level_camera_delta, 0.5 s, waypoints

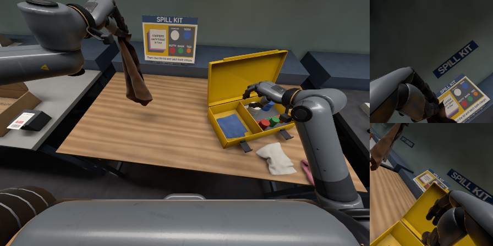R 277 379 383, -20 91 36, -43 -42 80, 23, tips 17 27 123, 25 67 125, 6 66 124, -13 40 67. L -212 165 507, 13 74 66, -14 67 -72, 0, tips 16 -37 124, 24 -48 124, 6 -47 125, -14 -42 56. Base. Head 0 55. Camera 660, 0 82 57, 100 0 0

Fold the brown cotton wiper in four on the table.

R500500500500500500501t500499501i500500500m500500500r500500500 L500500500t503480492i499509497m500508496r500501500 B500500500
